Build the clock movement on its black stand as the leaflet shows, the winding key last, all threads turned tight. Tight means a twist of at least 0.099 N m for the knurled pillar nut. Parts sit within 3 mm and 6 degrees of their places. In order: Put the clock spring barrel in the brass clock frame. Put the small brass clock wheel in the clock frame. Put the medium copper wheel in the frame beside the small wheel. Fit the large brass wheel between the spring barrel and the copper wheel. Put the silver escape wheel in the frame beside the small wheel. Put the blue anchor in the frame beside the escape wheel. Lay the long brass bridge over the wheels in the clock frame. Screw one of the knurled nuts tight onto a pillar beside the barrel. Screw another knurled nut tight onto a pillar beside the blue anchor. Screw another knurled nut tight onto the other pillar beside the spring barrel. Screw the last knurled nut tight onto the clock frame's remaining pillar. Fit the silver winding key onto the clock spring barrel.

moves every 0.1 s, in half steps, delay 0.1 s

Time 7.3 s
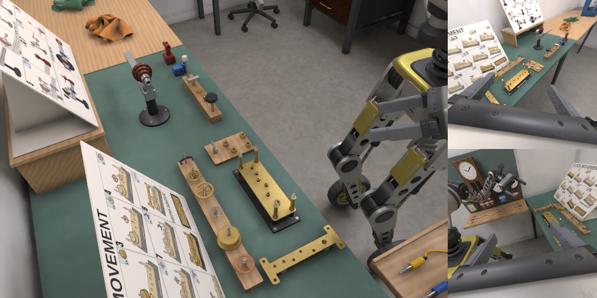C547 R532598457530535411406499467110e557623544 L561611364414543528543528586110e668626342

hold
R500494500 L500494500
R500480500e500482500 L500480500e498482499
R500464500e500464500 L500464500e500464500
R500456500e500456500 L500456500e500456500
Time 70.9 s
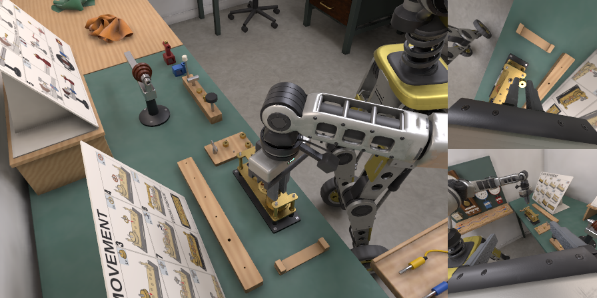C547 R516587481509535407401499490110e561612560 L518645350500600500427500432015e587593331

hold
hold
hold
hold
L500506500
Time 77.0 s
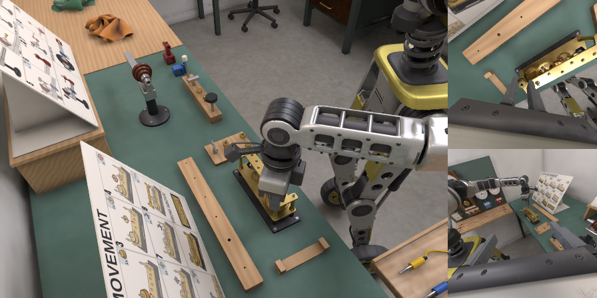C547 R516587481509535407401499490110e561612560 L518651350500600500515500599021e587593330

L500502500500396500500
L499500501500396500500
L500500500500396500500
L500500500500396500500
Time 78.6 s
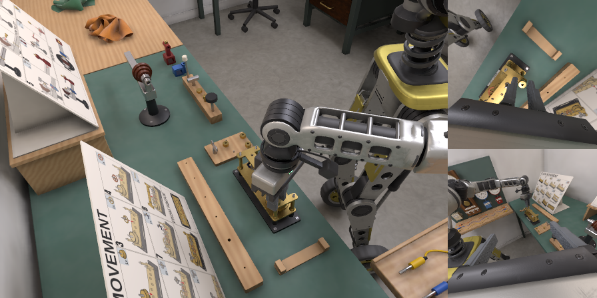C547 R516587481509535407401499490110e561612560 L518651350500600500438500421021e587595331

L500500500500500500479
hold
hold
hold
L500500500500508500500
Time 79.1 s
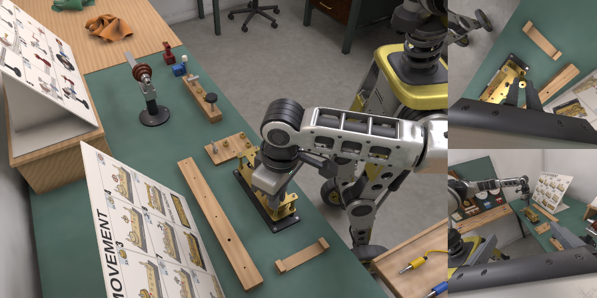C547 R516587481509535407401499490110e561612560 L517651350500600500438500421015e587595331

L500500500500544500500
L500500500500582500500
L500500500500600500500
L500500500500604500500
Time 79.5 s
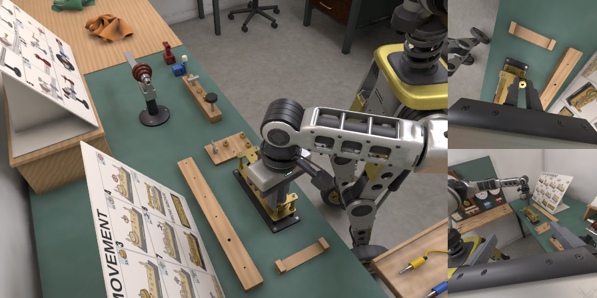C547 R516587481509535407401499490110e561612560 L518651350500600500408500462015e587594331

L500500500500606500500
L500500500500604500500
L500500500500604500500
L500500500500604500500
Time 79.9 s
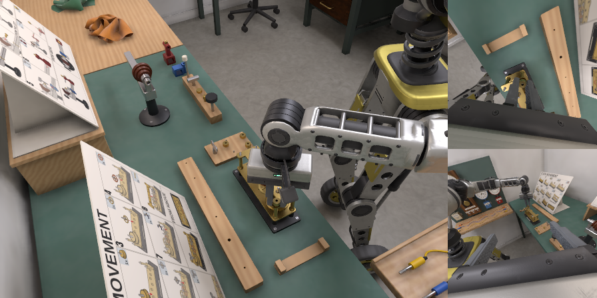C547 R516587481509535407401499490110e561612560 L518651350500600500408500538015e587594331

L500500500500604500500
L500500500500604500500
L500500500500606500500
L500500500500606500500
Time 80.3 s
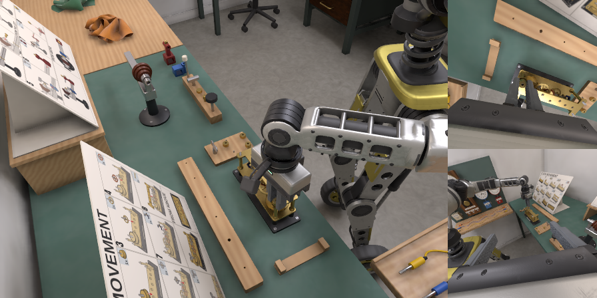C547 R516587481509535407401499490110e561612560 L518651350500600500462500593015e588593330

L499500501500604500500
L499500501500604500500
L499500501500604500500e499492499
L499500501500604500500
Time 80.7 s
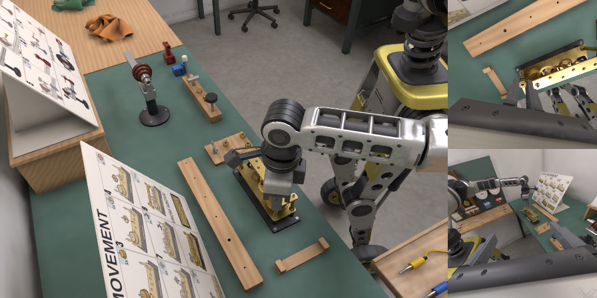C547 R516587481509535407401499490110e561612560 L518651350500600500538500592015e587592330

L499500501500604500500
L499500501500604500500
L499500501500606500500
L499500501500606500500
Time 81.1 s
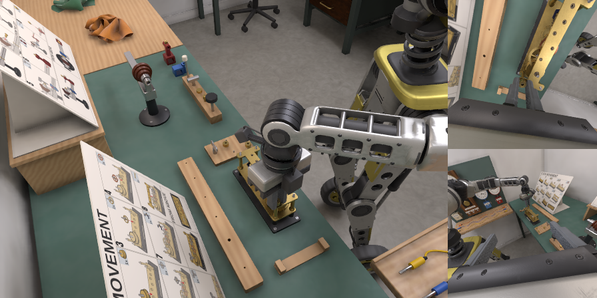C547 R516587481509535407401499490110e561612560 L518651350500600500592500538015e587592330

L499500501501604499500
L499500501501604499500
L500500503500604500500
L500500503500604500500
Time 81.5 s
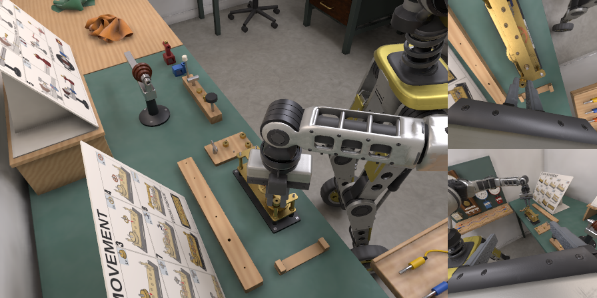C547 R516587481509535407401499490110e561612560 L518651350500600500592500462015e587592330

L500500503500604500500
L501500501501606499500
L501500501501606499500
L501500501500598500500
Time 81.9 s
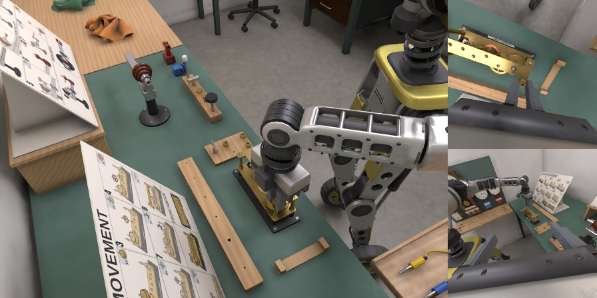C547 R516587481509535407401499490110e561612560 L517651350500600500547500412015e587591330

L501500501500560500500
hold
L501500501500504500500
hold
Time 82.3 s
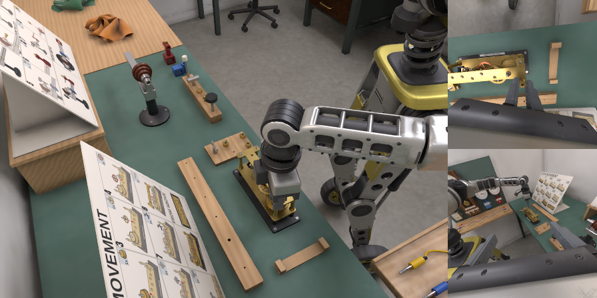C547 R516587481509535407401499490110e561612560 L517651350499600500512500401015e587591330

hold
L501500501501498499510
L501500501501498499506
hold
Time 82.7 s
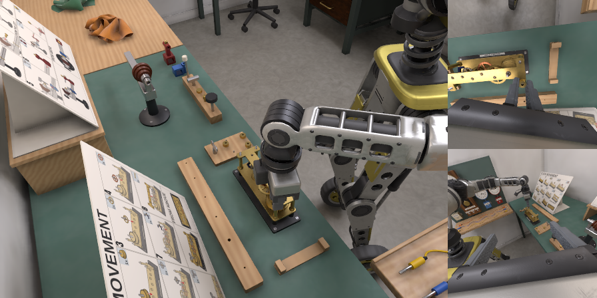C547 R516587481509535407401499490110e561612560 L518651350500600500512500401020e587591330

hold
L499500499499492499500
L499500499499456499500
L500500500499418501500
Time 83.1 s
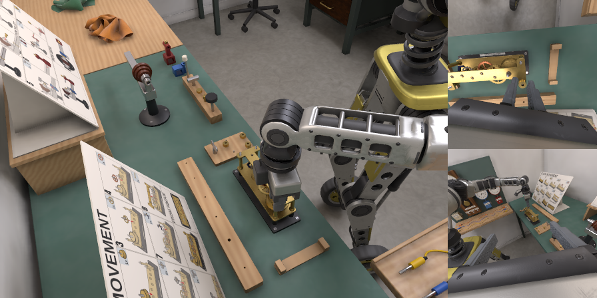C547 R516587481509535407401499490110e561612560 L517651350501600500526500403021e587592330

L500500500499400501500
L500500500500396500500e501494499
L500500500500396500500
L499500499500396500500
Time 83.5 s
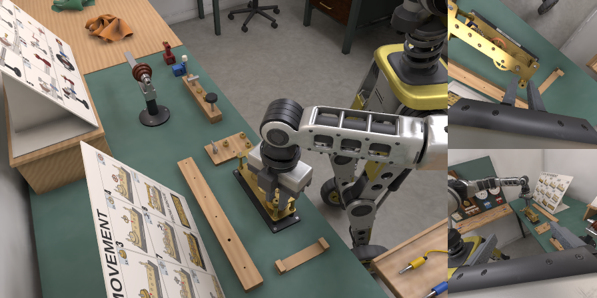C547 R516587481509535407401499490110e561612560 L517651350500600500585500448021e587591330

L500500500500396500500
L500500500500396500500
L500500500499396501500
L500500500499396501500
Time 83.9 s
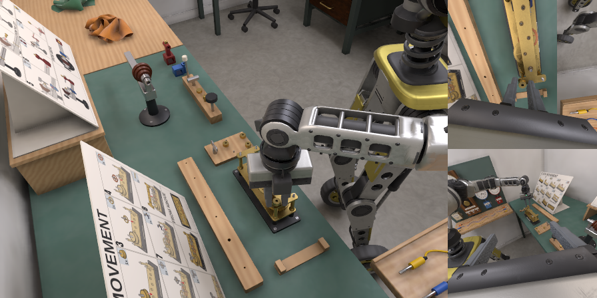C547 R516587481509535407401499490110e561612560 L517651350500600500597500523021e587592330

L500500500500396500500
L500500500500394500500
L500500500500394500500
L500500500500396500500
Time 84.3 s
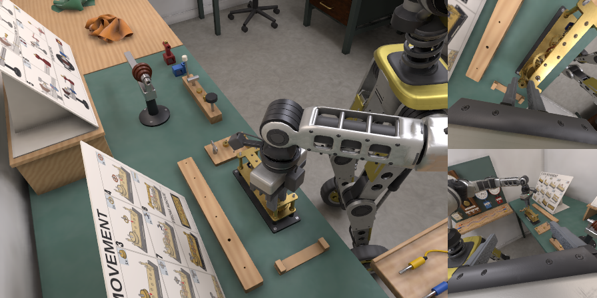C547 R516587481509535407401499490110e561612560 L517651350500600500552500586021e587592330

L500500500500396500500
L500500500499396501500
L500500500499396501500
L500500500500396500500
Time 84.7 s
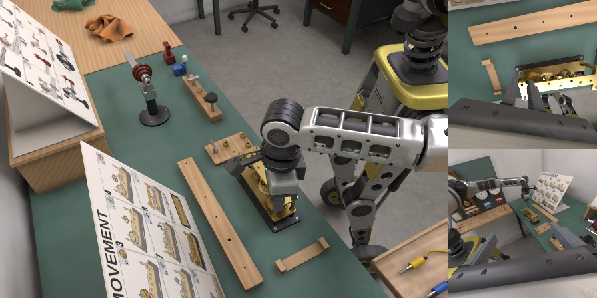C547 R516587481509535407401499490110e561612560 L517651350499600500476500597021e587593331

L500500500500396500500
L500500500500396500500
L501500501500396500500e501496499
L500500500500396500500
